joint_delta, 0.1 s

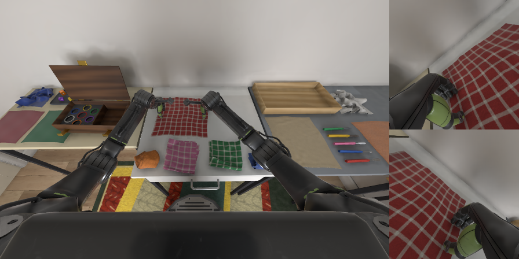R joints 45 9 -48 75 13 -74 44, 602 -52 796, 0 0 -100, 100 0 0, 40, tips 15 20 125, 21 74 125, 4 75 125, -12 75 121, -28 77 109. L joints 38 20 -31 80 19 -71 26, 609 190 798, 0 0 -100, -100 0 0, 40, tips 15 -20 125, 21 -74 126, 4 -74 126, -13 -75 122, -27 -77 109. Torso joints 401. Base. Head 0 55. Camera 96 1 1362, 57 0 -82, 0 -100 0

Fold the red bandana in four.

R499500500499500502500501t500500500i500501500m500500501r500500500l500500500 L499500500498500503500499t500500500i500501500m500500500r500500500l500501500 B500500500 E499500
